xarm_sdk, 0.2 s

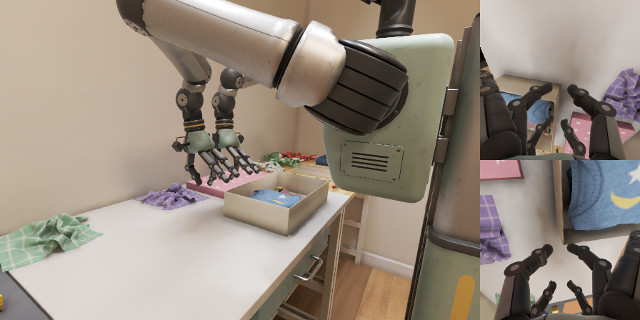R 484 -44 134, -16 9 -98, -99 -2 16, 22, tips 0 -21 145, 23 102 130, 0 19 147, -23 103 129. L 486 63 136, -18 -9 -98, 98 0 -18, 23, tips 0 21 145, 23 -101 130, 0 -20 146, -23 -103 129. Base. Camera -10 644 352, 53 -82 -19, -83 -55 5
right.set_servo_cartesian([483.6, -44.1, 134.2, 170.8, 5.2, -89.8])
right.set_gripper_position(149)
right.move_thumb(0.0, -20.6, 145.2)
right.move_index(23.0, 102.2, 129.5)
right.move_middle(0.0, 19.1, 146.8)
right.move_ring(-23.0, 103.0, 128.9)
left.set_servo_cartesian([486.5, 62.9, 135.9, -169.8, 5.2, 90.7])
left.set_gripper_position(157)
left.move_thumb(0.0, 21.2, 145.1)
left.move_index(23.0, -101.3, 130.4)
left.move_middle(0.0, -19.8, 146.5)
left.move_ring(-23.0, -102.6, 129.0)
base.move(0.0, 0.0, 0.0)

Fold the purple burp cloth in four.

right.set_servo_cartesian([502.5, -54.4, 131.3, 172.4, 3.9, -90.2])
right.set_gripper_position(237)
right.move_thumb(0.0, -27.0, 145.2)
right.move_index(23.0, 102.3, 129.3)
right.move_middle(0.0, 25.9, 146.8)
right.move_ring(-23.0, 103.0, 129.1)
left.set_servo_cartesian([507.9, 62.5, 134.0, -171.6, 4.4, 90.6])
left.set_gripper_position(234)
left.move_thumb(0.0, 26.9, 145.0)
left.move_index(23.0, -102.4, 129.7)
left.move_middle(0.0, -25.6, 146.5)
left.move_ring(-23.0, -102.7, 128.9)
base.move(-0.1, -0.3, 0.0)
